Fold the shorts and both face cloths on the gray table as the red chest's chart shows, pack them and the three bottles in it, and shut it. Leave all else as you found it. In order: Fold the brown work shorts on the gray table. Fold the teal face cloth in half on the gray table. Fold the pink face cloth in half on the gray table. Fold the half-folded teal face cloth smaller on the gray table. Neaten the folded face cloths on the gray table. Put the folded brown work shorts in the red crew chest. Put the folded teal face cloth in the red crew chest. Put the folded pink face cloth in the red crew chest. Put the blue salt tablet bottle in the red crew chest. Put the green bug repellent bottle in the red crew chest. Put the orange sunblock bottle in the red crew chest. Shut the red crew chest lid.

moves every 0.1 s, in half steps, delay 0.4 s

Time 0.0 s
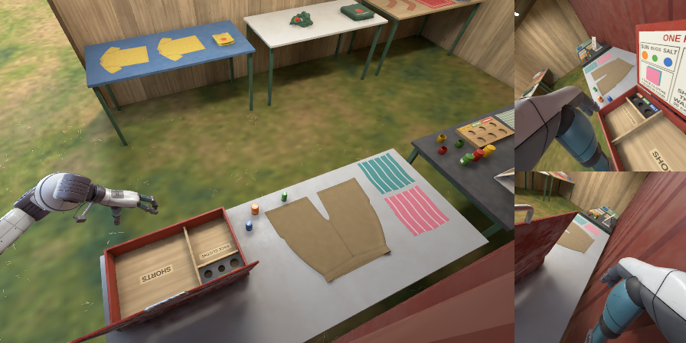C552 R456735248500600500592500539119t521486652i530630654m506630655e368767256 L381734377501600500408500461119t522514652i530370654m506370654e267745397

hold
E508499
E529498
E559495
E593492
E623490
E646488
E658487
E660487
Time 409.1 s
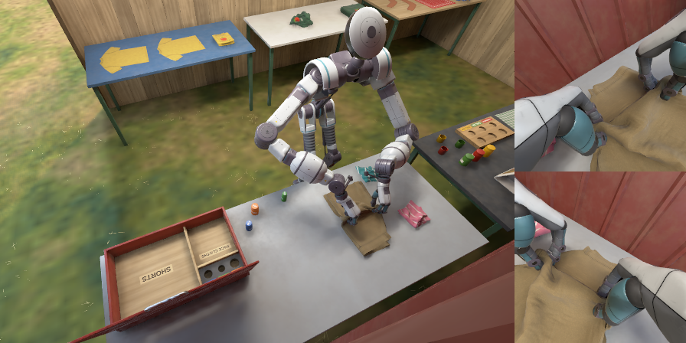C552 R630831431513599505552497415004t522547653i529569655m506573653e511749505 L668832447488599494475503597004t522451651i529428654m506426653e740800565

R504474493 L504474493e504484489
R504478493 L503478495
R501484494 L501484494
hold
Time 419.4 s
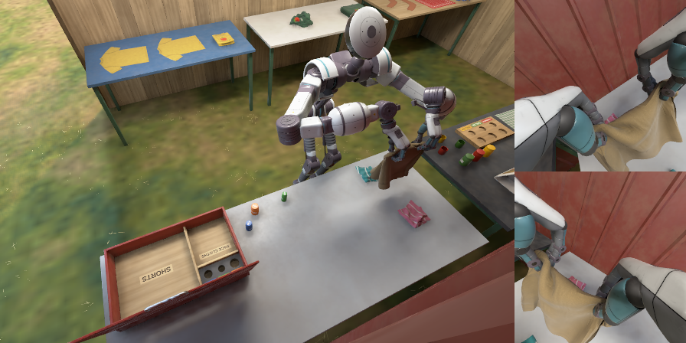C552 R673750477512599504552497415004t522547653i529569655m506573653e538720486 L710750492488599494475502597003t523451652i529428654m506426653e782763583

hold
B500499500
B500498500
B500496500
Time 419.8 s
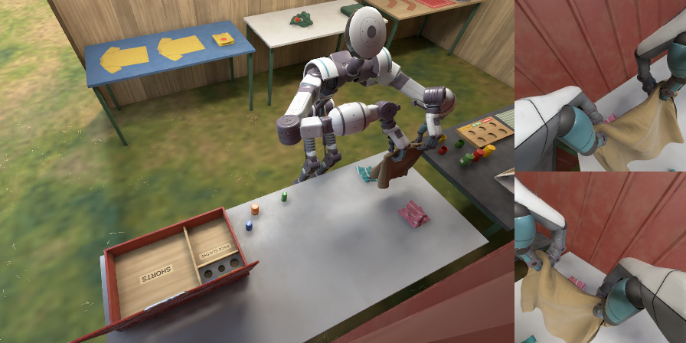C552 R672750477512599504552497415004t522547653i529569655m506573653e538720486 L710750492488599494475502597003t523451652i529428654m506426653e782763583

B499495500
B499494500
B499493500
B500491500
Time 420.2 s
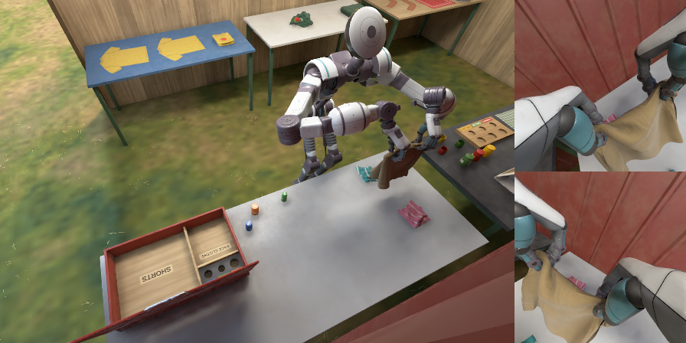C552 R672750476512599504552497415004t522547653i529569655m506573653e537720486 L710750492488599494475502597003t523451652i529428654m506426653e781763583

B500490500
B499489500
B499488500
B499487500
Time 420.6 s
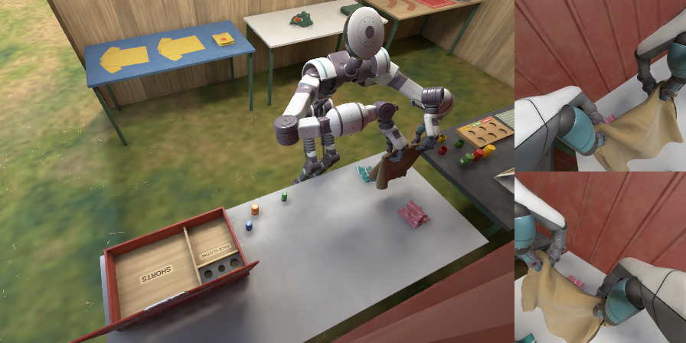C552 R670750476512599504552497415004t522547653i529569655m506573653e535720485 L707750492488599494475502597003t523451652i529428654m506426653e779763583

B499486500
B499485500
B499483500
B498482500
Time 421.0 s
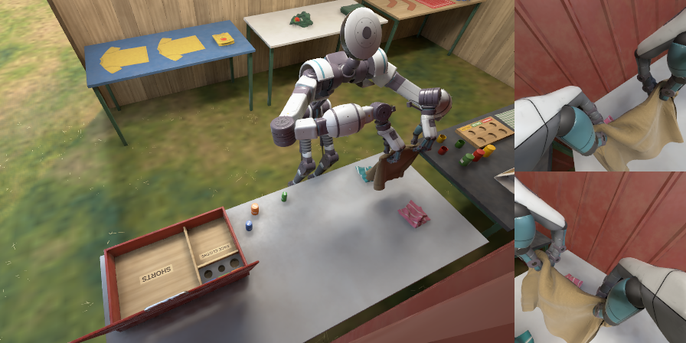C552 R665750474512599504552497415004t522547653i529569655m506573653e530720483 L702750490488599494475502597003t523451652i529428654m506426653e774763581

B498481499
B498480499
B499479500
B499478500
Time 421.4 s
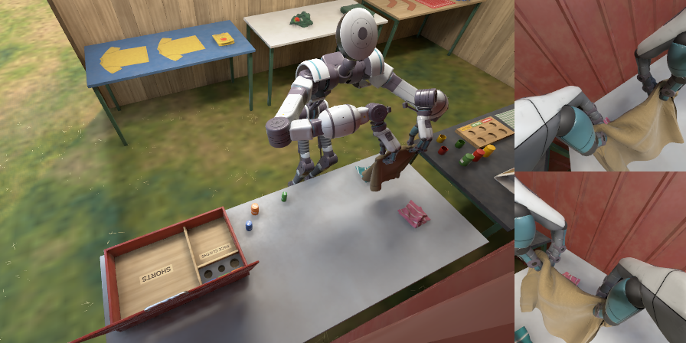C552 R658750471512599504552497415004t522547653i529569655m506573653e523720481 L696750487488599494475502597003t523451652i529428654m506426653e768763578

B498477500
B498476500
B498475500
B498474500
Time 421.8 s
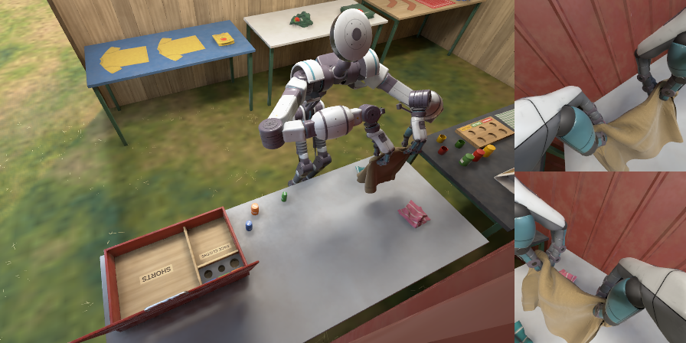C552 R651750469512599504552497415004t522547653i529569655m506573653e517720479 L689750485488599494475503597003t523451652i529428654m506426653e762763576

B498473500
B498472500
B498471499
B498470499
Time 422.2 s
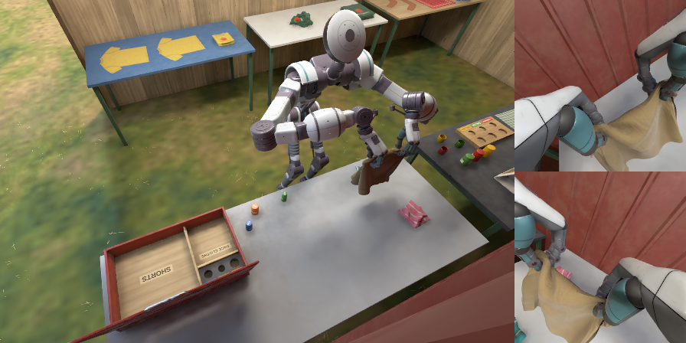C552 R640750466512599504552497415004t522547653i529569655m506573653e506720475 L678750481488599494475502597003t523451652i529428654m506426653e750763572

B497469500
B497468500
B497467500
B498466500
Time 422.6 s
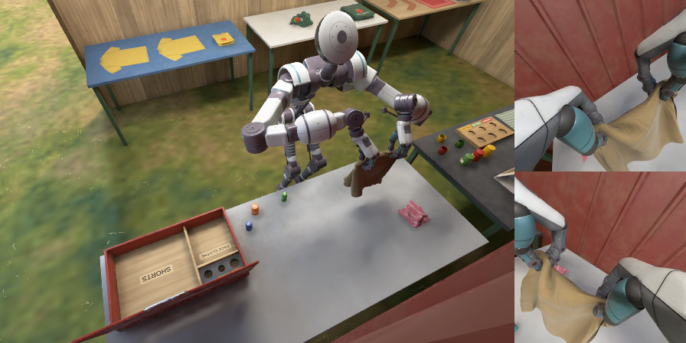C552 R629750461512599504552497415004t522547653i529569655m506573653e494720471 L667750477488599494475502597003t523451652i529428654m506426653e739763568

B498466500
B498465500
B497464499
B497464500
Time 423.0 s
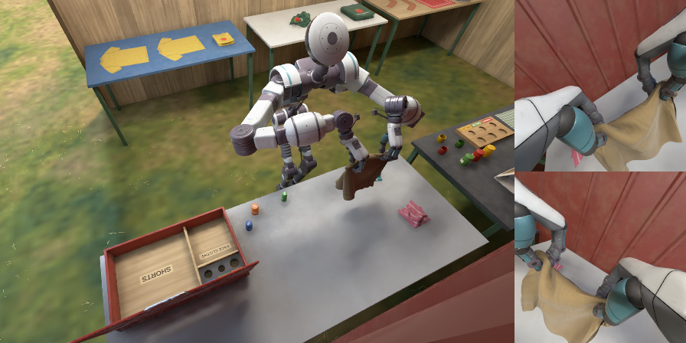C552 R616750457512599504552497415004t522547653i529569655m506573653e482720467 L654750473488599494475502597003t523451652i529428654m506426653e726763564

B497463500
B497462500
B497461499
B497461499
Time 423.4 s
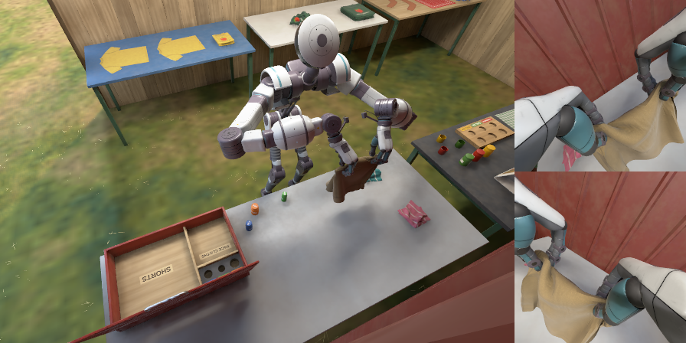C552 R602750452512599504552497415004t522547653i529569655m506573653e468720462 L640750468488599494475502597003t523451652i529428654m506426653e712763559

B497461500
B497460500
B497459500
B497459499
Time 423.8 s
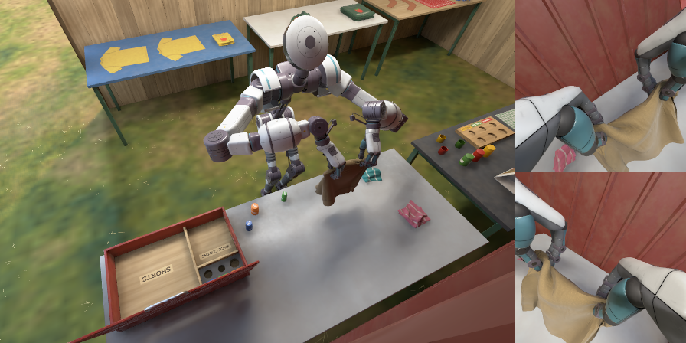C552 R589750448512599504552497414004t522547653i529569655m506573653e456720458 L627750463488599494475502597003t523451652i529428654m506426653e701763555

R498500499 B497459500
B496458500
B496457500
B497457499
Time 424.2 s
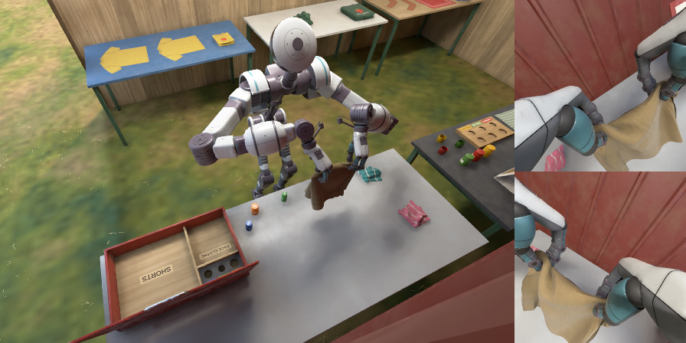C552 R574750443512599504552497414004t522547653i529569655m506573653e441720453 L611750458488599494475502597003t523451652i529428654m506426653e686763549

B497457499
B497457500
B497456500
B497456500
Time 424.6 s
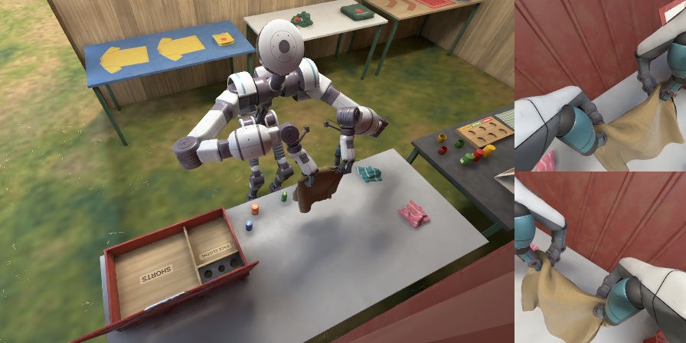C552 R555750436512599504552497414004t522547653i529569655m506573653e420720446 L593750452488599494475502597003t523451652i529428654m506426653e665763542

B496456499
B496456500
B496456500
B497455500
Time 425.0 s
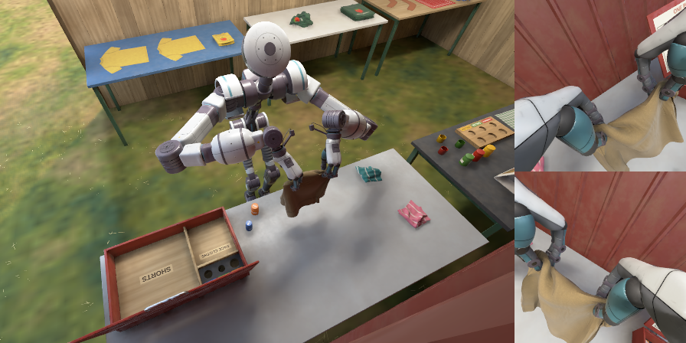C552 R540750431512599504552497414004t522547653i529569655m506573653e408720442 L578750446488599494475502597003t523451652i529428654m506426653e652763538

B497455499
B497455499
B496456500
B496456500
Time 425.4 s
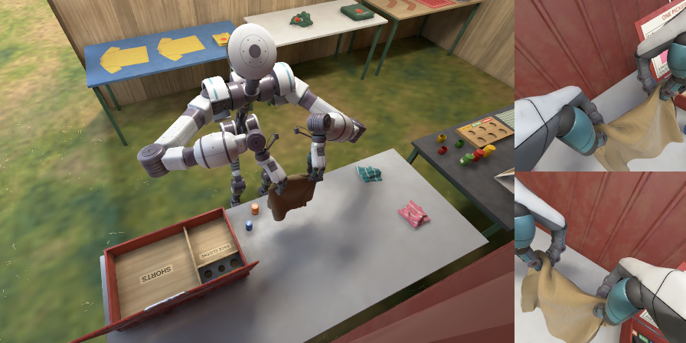C552 R523750425512599504552497414004t522547653i529569655m506573653e390720436 L561750441488599494476502597003t523451652i529428654m506426653e635763532

B497456500
B497456499
B497456500
B496456500
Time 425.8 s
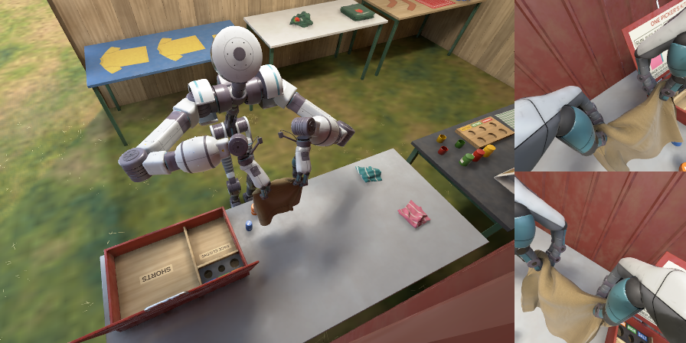C552 R505750419512599504551497414004t522547653i529569655m506573653e373720431 L543750435488599495476502597003t523451652i529428654m506426653e618763526

B496456500
B497456499
B497456499
B497457500
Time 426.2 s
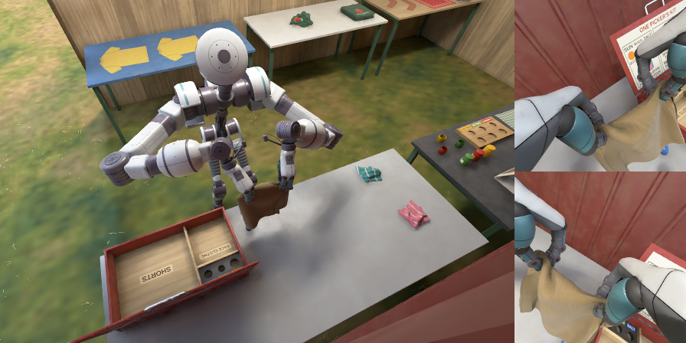C552 R486750412512599504551497414004t522547653i529569655m506573653e351720423 L524750428488599495476502597003t523451652i529428654m506426653e596763519

B497458500
B497458500
B496458499
B496458500
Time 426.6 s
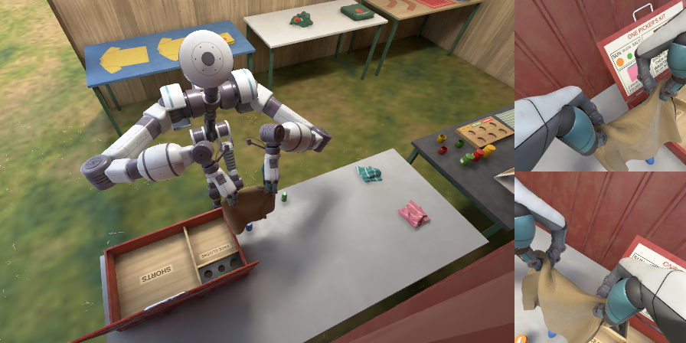C552 R469750407512599504551497414004t522547653i529569655m506573653e334720418 L506750422488599495476502597003t523451652i529428654m506426653e579763513

B497459500
B497459500
B497460499
B497461500
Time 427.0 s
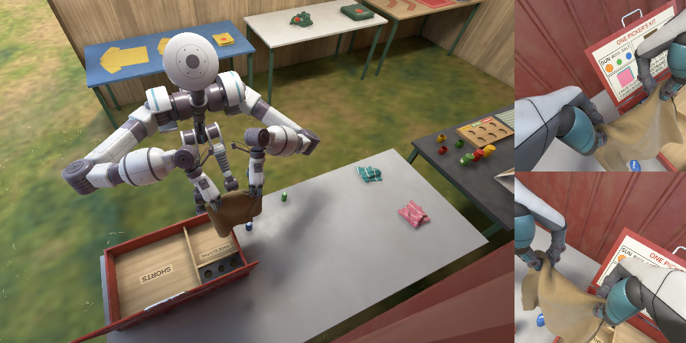C552 R452750402512599504551497414004t522547653i529569655m506573653e318720413 L490750417488599495476502597003t523451652i529428654m506426653e563763507

B497462500
B497462500
B497462499
B497463499
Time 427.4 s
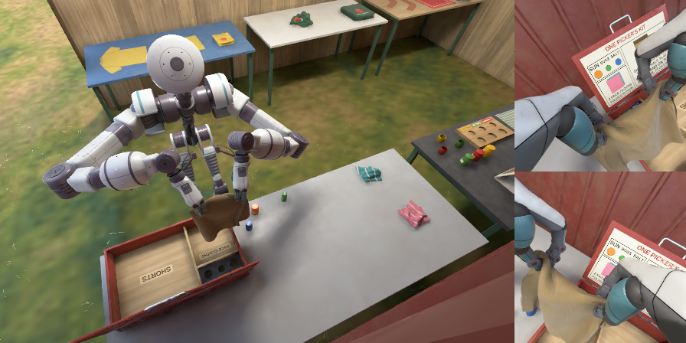C552 R437750396512599504551497414004t522547653i529569655m506573653e302720407 L474750411488599495476502597003t523451652i529428654m506426653e547763502

B497464500
B498464500
B498465500
B497466500
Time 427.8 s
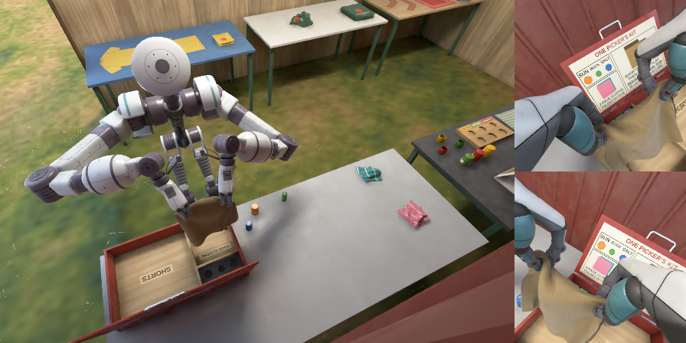C552 R422750391512599504551497414004t522547653i529569655m506573653e287720403 L459750407488599495476502597003t523451652i529428654m506426653e533763497

B497467500
B497468500
B498469499
B498469499
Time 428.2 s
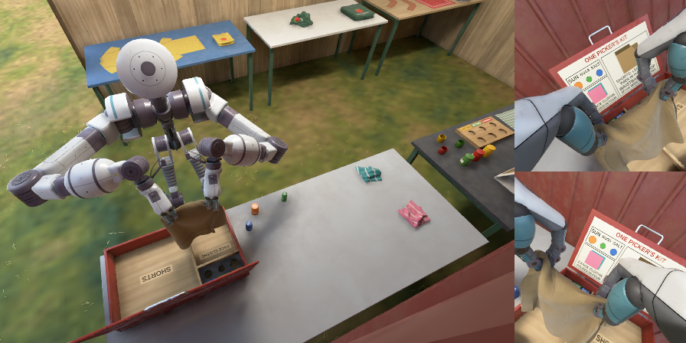C552 R410750387512599504551497414004t522547653i529569655m506573653e277720399 L448750402488599495476502597003t523451652i529428654m506426653e522763493

B498470500
B498471500
B498472500
B498473500
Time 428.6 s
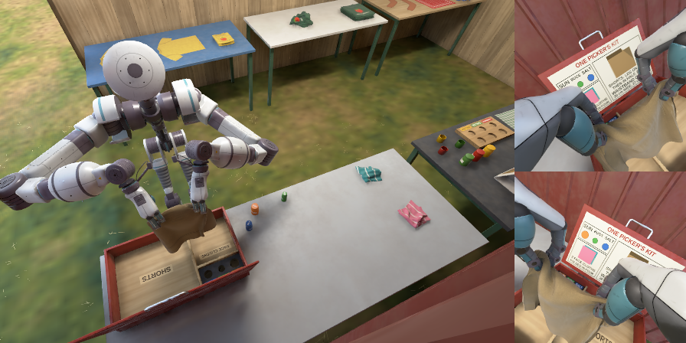C552 R396750383512599504551497414004t522547653i529569655m506573653e261720394 L433750398488599495476503597003t523451652i529428654m506426653e507763488

B498474500
B498476500
B498477500
B498477500
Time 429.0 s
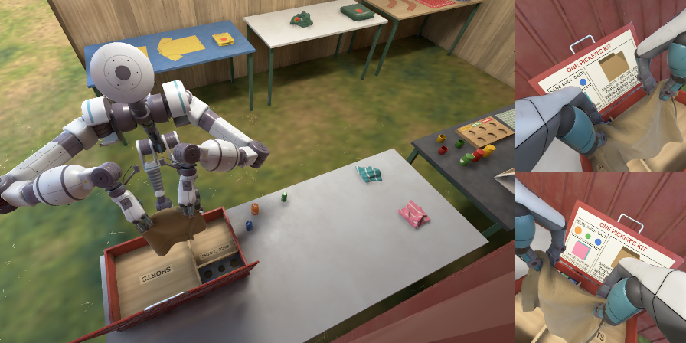C552 R385750379512599504551497414004t522547653i529569655m506573653e250720390 L422750394488599495476502597003t523451652i529428654m506426653e496763484

B498478499
B498479499
B499480500
B499481500
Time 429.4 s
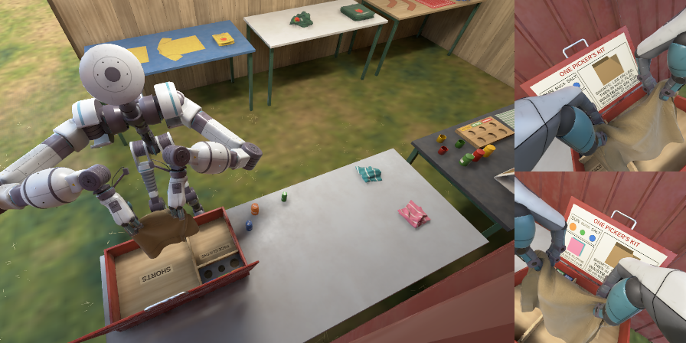C552 R376750376512599504551497414004t522547653i529569655m506573653e243720388 L414750391488599495476502597003t523451652i529428654m506426653e489763482

B499483500
B498484500
B499485500
B499486500
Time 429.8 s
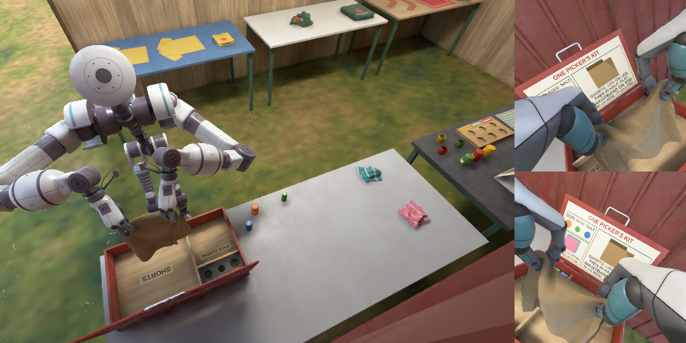C552 R368750373512599504551497414004t522547653i529569655m506573653e234720386 L406750389488599495476502597003t523451652i529428654m506426653e480763479

B499488500
B499489500
B499490500
B499490500
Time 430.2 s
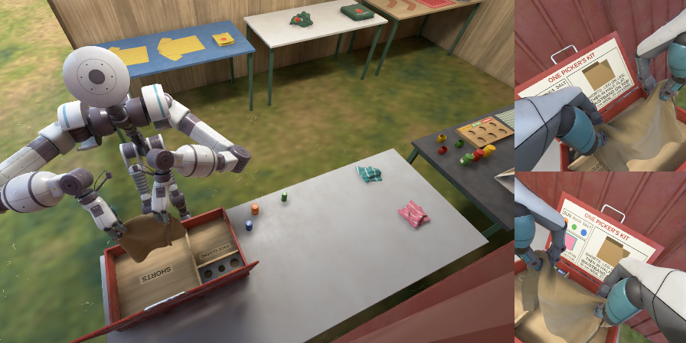C552 R362750371512599504551497414004t522547653i529569655m506573653e228720383 L400750387488599495476502597003t523451652i529428654m506426653e474763477

B499492500
B500493500
B500494500
B500495500
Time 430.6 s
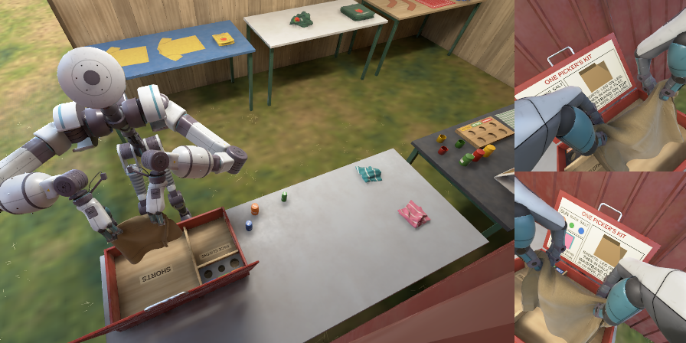C552 R358750370512599504551497414004t522547653i529569655m506573653e223720382 L396750385488599495476502597003t523451652i529428654m506426653e469763475

hold
B500499500
hold
hold
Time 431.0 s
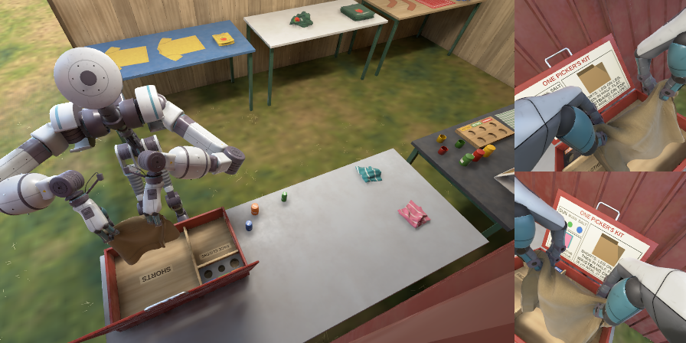C552 R355750369512599504551497414004t522547653i529569655m506573653e221720381 L393750384488599495476502597003t523451652i529428654m506426653e466763474

hold
hold
hold
hold
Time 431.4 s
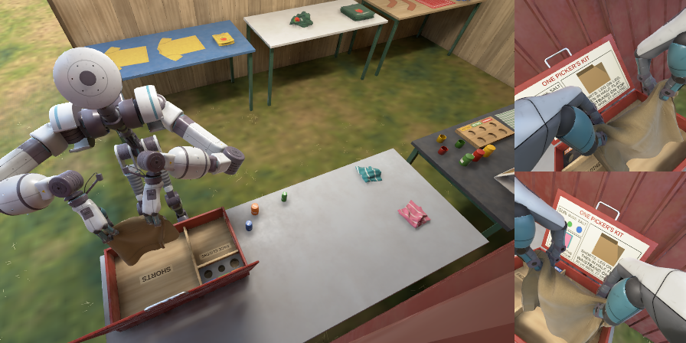C552 R355750369512599504551497414004t521547653i529569655m506573653e220720381 L392750384488599495476502597003t523451652i529428654m506426653e466763474

hold
hold
hold
hold
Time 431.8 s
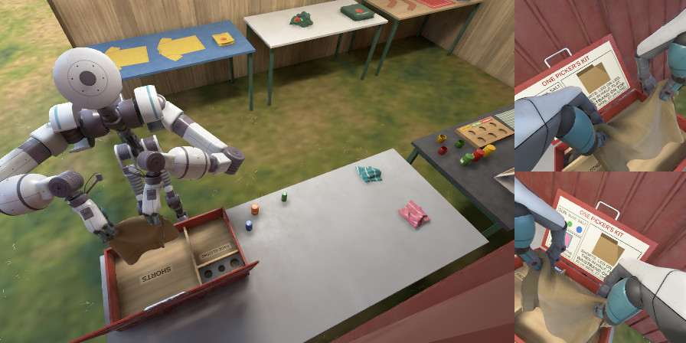C552 R354750369512599504551497414004t521547653i529569655m506573653e220720381 L392750384488599495476502597003t523451652i529428654m506426653e466763474

hold
hold
hold
hold
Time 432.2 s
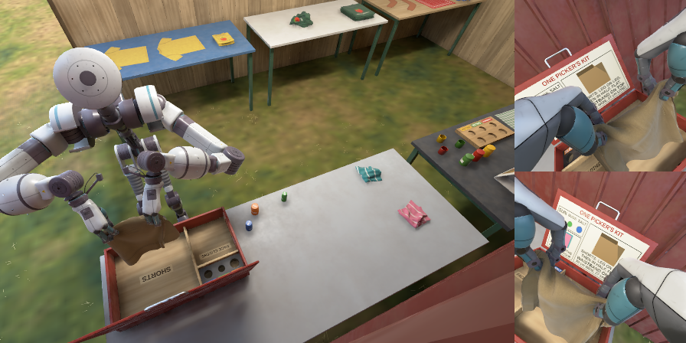C552 R355750369512599504551497414004t522547653i529569655m506573653e220720381 L392750384488599495476502597003t523451652i529428654m506426653e466763474

hold
hold
hold
hold
hold
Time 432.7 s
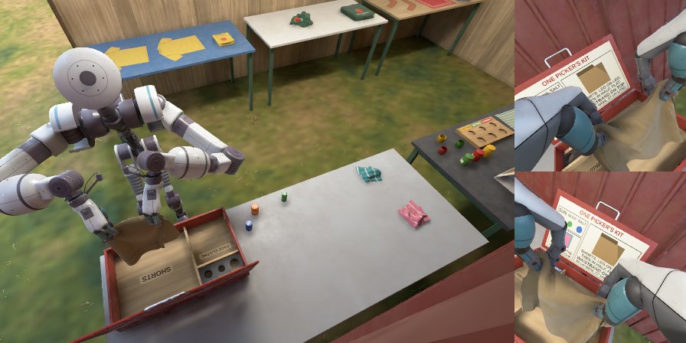C552 R355750369512599504551497414004t522547653i529569655m506573653e220720381 L392750384488599495476502597003t523451652i529428654m506426653e466763474

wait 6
R502500492 L502500492
R505500482 L505500482
R508500473 L508500473
R508502468 L510500469
R510502465 L510502465
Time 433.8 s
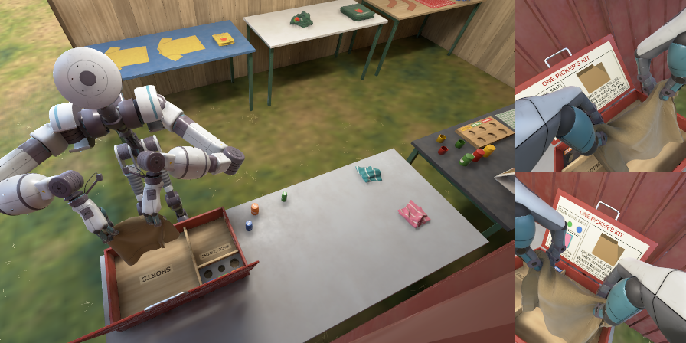C552 R355750369512599504551497414004t522547653i529569655m506573653e220720381 L392750384488599495476502597003t523451652i529428654m506426653e466763474

R511502463500498500500 L511502463
R513502459 L512502461500498500500
R513504455e512500495 L512502457
R512504452e512498495 L511504454
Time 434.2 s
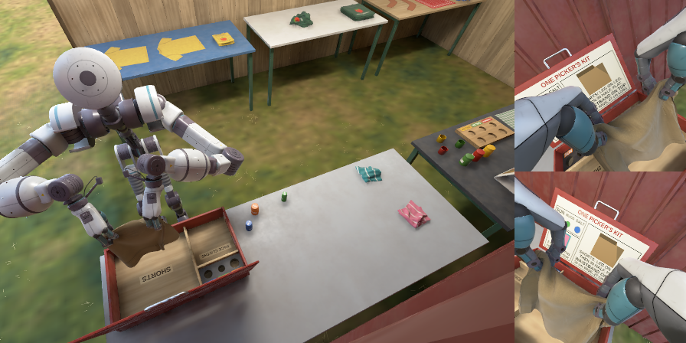C552 R356750363512599504551497414004t522547653i529569655m506573653e222721380 L394751378488599495476502597003t523451652i529428654m506426653e464763471

R513504450e515500494 L515506451
R514506449e517506493 L516506450
R515508447e517506493 L517506448498498499500
R516508445498498499500e517506493 L515508447
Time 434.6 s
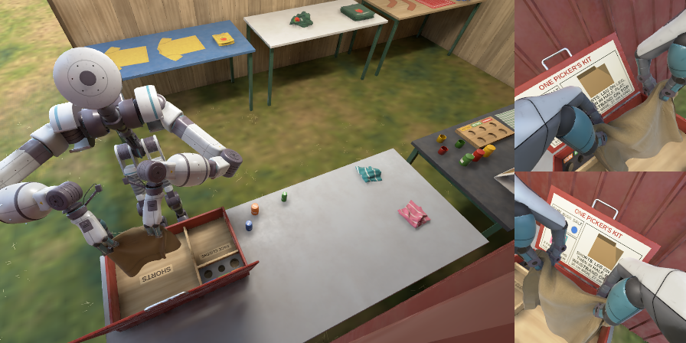C552 R358751356512599505552498414004t522547653i529569655m506573653e224721379 L396751371488599495476502597003t523451652i529428654m506426653e463762469

R514512444e520508493 L515512447
R516512445e520508493 L513512446
R516514445e523508492 L513512446
R513516446e520508493 L517516448
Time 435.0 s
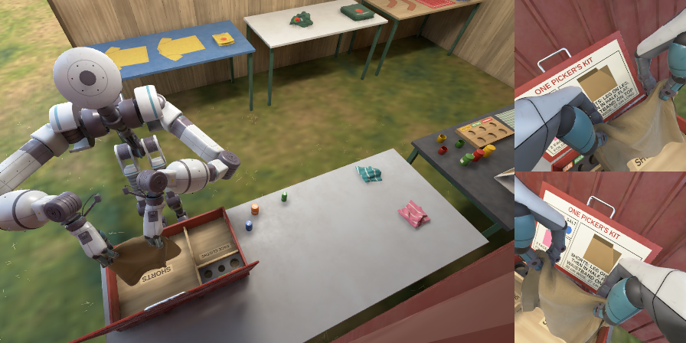C552 R362752344512599505552498414004t522547653i529569655m506573653e228722377 L400753359488599495475502597003t523451652i529428654m506426653e460761464

R515518447 L516518450497498501500
R513520450 L513522450
R512524452 L512524452
R511528454498498499500 L512528457
